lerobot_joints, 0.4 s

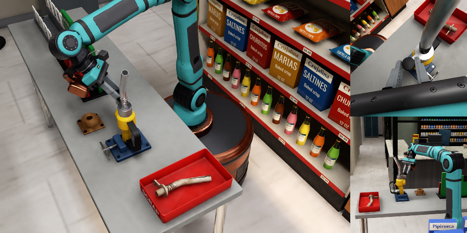R joints -37 2 95 32 106 55, 423 412 1039, -59 19 -78, 28 96 2, 26. Camera 415 1374 1789, -14 -72 -68, -98 20 -1
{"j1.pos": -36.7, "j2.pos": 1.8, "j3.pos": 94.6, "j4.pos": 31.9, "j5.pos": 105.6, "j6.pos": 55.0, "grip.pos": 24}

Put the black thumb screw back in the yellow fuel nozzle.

{"j1.pos": -36.3, "j2.pos": 1.0, "j3.pos": 95.5, "j4.pos": 33.0, "j5.pos": 103.6, "j6.pos": 58.1, "grip.pos": 0}
